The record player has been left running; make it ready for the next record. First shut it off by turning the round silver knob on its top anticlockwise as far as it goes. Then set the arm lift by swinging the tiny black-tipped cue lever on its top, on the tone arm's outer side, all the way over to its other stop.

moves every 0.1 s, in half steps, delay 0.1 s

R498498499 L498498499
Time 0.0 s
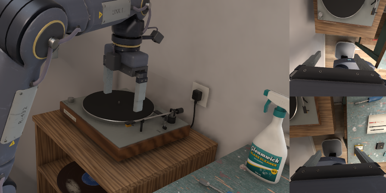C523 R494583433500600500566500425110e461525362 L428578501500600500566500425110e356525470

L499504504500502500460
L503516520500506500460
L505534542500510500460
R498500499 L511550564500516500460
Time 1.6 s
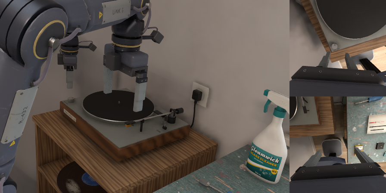C523 R494583433500600500566500425110e461525362 L437626551500600499525499403048e383541497

L503540510501510498500
L500518503
L500504500
hold
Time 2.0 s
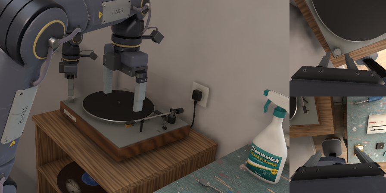C523 R494583433500600500566500425110e461525362 L437633554500600500520500402048e386545502

hold
hold
hold
L498496496
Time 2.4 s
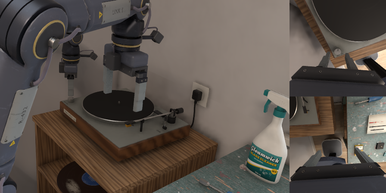C523 R494583433500600500566500425110e461525362 L437633554500600500520500402048e386545502

hold
hold
hold
hold
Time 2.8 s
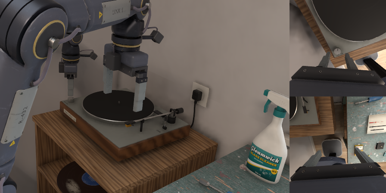C523 R494583433500600500566500425110e461525362 L437633553500600500520500402048e386545501

hold
hold
L498502499
L500518500
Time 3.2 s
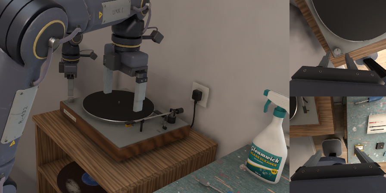C523 R494583433500600500566500425110e461525362 L437633553500600500520500402048e386545501

L500536500
L501542498502500501500
L500536500502500501472
L501522498
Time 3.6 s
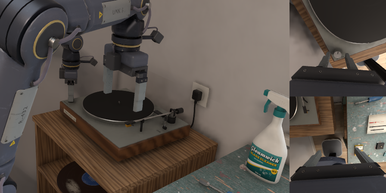C523 R494583433500600500566500425110e461525362 L438640554500600500520500402048e387547503

L498510499
hold
hold
hold
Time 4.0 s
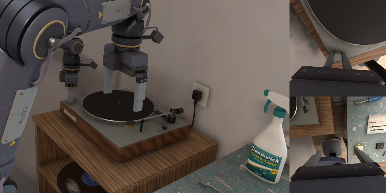C523 R494583433500600500566500425110e461525362 L438642554500600500520501402026e388548504

hold
L500498497500500500493
L500498497500500500504
hold
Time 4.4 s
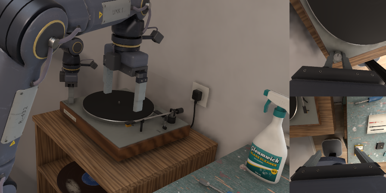C523 R494583433500600500566500425110e461525362 L438642554500600500520501402026e388548504

hold
L500498497500472500500
L498498499500442500500
L500498497500420500500
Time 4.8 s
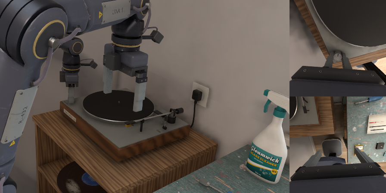C523 R494583433500600500566500425110e461525362 L438642554500600500533500405026e388548504

L500498497500410500500
L500498497500404500500
L500498497501404498500
L500498497501422498500
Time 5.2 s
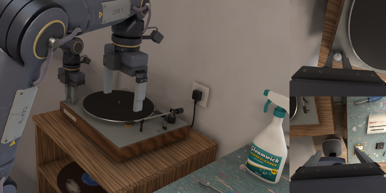C523 R494583433500600500566500425110e461525362 L438642554500600500583500444026e392547501

L500498497500440500500
L500498497500468500500
L500498497500486500500
hold
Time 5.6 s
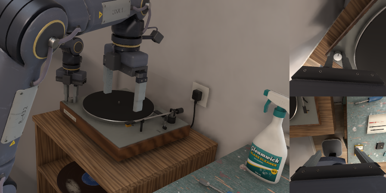C523 R494583433500600500566500425110e461525362 L438642554500600500597500477026e394546499

hold
hold
hold
hold
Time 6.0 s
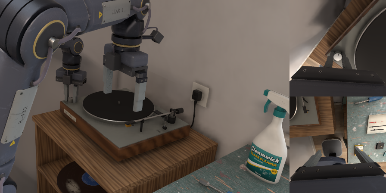C523 R494583433500600500566500425110e461525362 L438642554500600500598500478025e394546499

hold
L500498497500500500514
hold
hold
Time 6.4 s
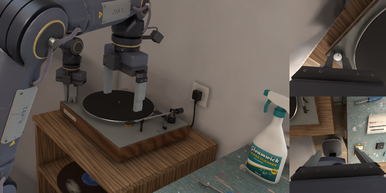C523 R494583433500600500566500425110e461525362 L438642554500600500598500478025e394546499

hold
hold
hold
L498488499
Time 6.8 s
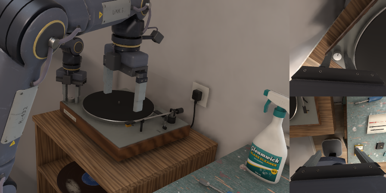C523 R494583433500600500566500425110e461525362 L438642554500600500598500478039e395546499

L497466498
L492440494500500500540
L484420488500500500540
L474416478500500500540
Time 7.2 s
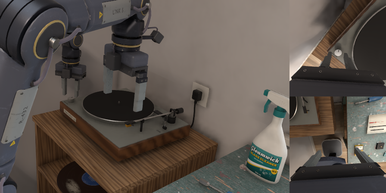C523 R494583433500600500566500425110e461525362 L437634553500600500598500478039e393544497

L462418468500500500540
L456434461500500500540
L457450464500500500540
L468470473500500500540
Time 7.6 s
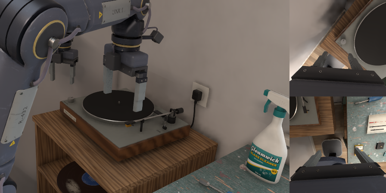C523 R493583433500600500566500425110e461525362 L429618547500600501598500478076e383535490

L483486487
hold
L500500497
hold
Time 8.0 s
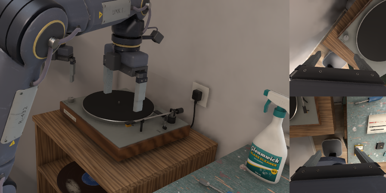C523 R494583433500600500566500425110e461525362 L426616544500600501598500478109e379532486

R500500503501500498460
R510506520502500497460
R520514543504498495460
R530524569508498493500
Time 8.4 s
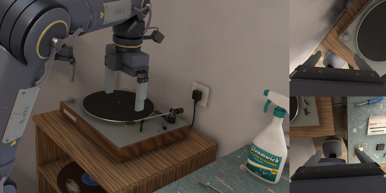C523 R495584436501600501566500425110e461525363 L426616544500600501598500478109e379532486

R540530586510498490500
R543532591510498490460
R543532591510498490460
R545534593511500489460
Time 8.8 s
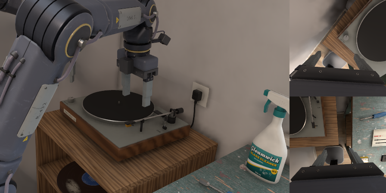C523 R503590454507600507567500426069e468528376 L426616544500600501598500478109e379532486

R544534594511500489460
R542536593511498489460
R542536593511498489467
R543538591511498489500
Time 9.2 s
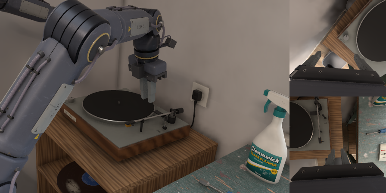C523 R513598474514598514568500427012e473534391 L426616544500600501598500478109e378532486

R543538589511498489500
R543540589511498489500
R545542590511498489500
R544546587510498490500
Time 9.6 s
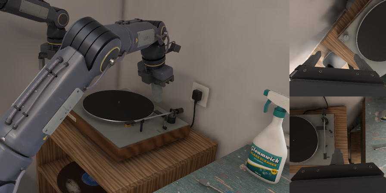C523 R522606493521596521569500428000e477543407 L426616544500600501598500478109e378532486

R541548582509498489500
R538552572509498489500
R532552563510498490500
R524546541509498492500
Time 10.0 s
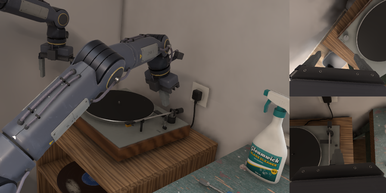C523 R530617510527593526570500429000e480558422 L426616544500600501598500478109e378532486

R516534522506500495500
R507518508
R503504500501500498500
hold
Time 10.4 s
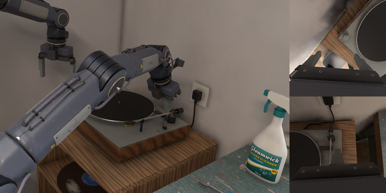C523 R533624515530591529570500429000e481565427 L426616544500600501598500478109e378532486

hold
hold
hold
R499496494
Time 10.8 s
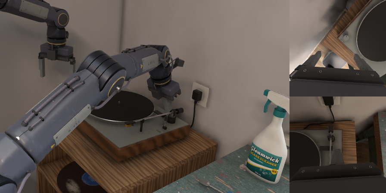C523 R533624515530591530570500429000e481565427 L426616544500600500598500478109e378532486

R498496493
hold
hold
hold
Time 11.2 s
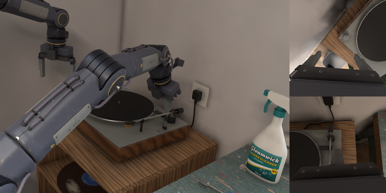C523 R533623514530591530570500429000e481564426 L426616544500600501598500478109e378532486

hold
hold
hold
R505514504
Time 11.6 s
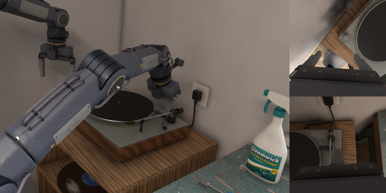C523 R533623514530591530570500429000e481564426 L426616544500600501598500478109e378532486

R510528510
R510534510
R503526502
R492514491
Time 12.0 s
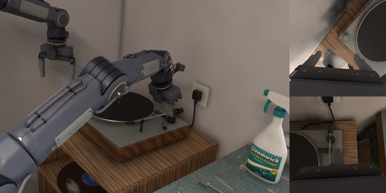C523 R535629516530591529570500429000e481569429 L426616544500600500598500478109e378532486

R483504482
R477502477
R477506477
R477508480
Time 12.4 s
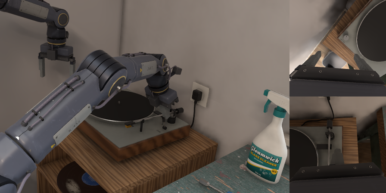C523 R531631513530591530570500429000e481564426 L426616544500600500598500478109e378532486

R482510484
R487508487
R492506491
R495502494
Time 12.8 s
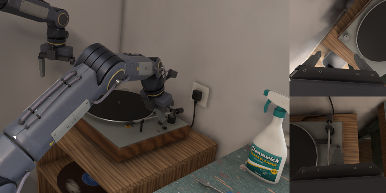C523 R528633510530591530570500429000e480560423 L426616544500600500598500478109e378532486

hold
hold
R496478495
R493456492500500500540
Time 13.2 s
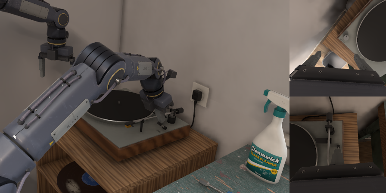C523 R528633510530591530570500429000e480559423 L426616544500600500598500478109e378532486

R485430486502500501540
R475420476500500500540
R463416466500500500540e486448459
R452426458500500500540
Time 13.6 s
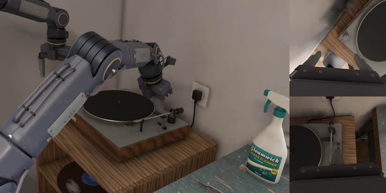C523 R524619507530590530570500429002e478553419 L426616544500600500598500478109e378532486

R444436452500500500540
R442444451500500500540
R450458454499500502540
R458468463499500502540
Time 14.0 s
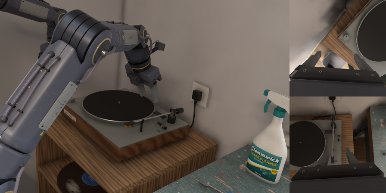C523 R513606498530590530570500429059e473540407 L426616544500600500598500478109e378532486

R476484479499500502540
R490494490500500500529
hold
hold
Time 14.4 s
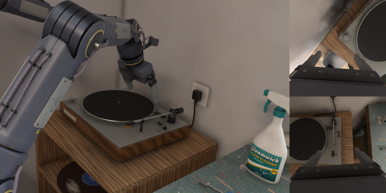C523 R508603494530591530570500429110e470536402 L426616544500600500598500478109e379532486

hold
hold
hold
hold
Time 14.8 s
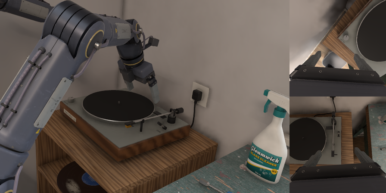C523 R508603494530591530570500429110e470536402 L426616544500600501598500478109e378532486

hold
hold
hold
hold
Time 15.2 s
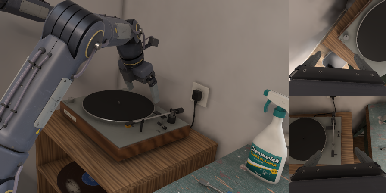C523 R508603494530591530570500429110e470536402 L426616544500600501598500478109e378532486

hold
hold
hold
hold
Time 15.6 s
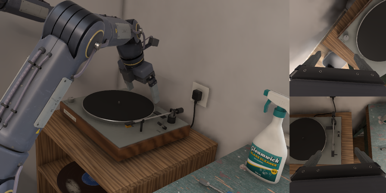C523 R508603494530591530570500429110e470536402 L426616544500600501598500478109e378532486

done
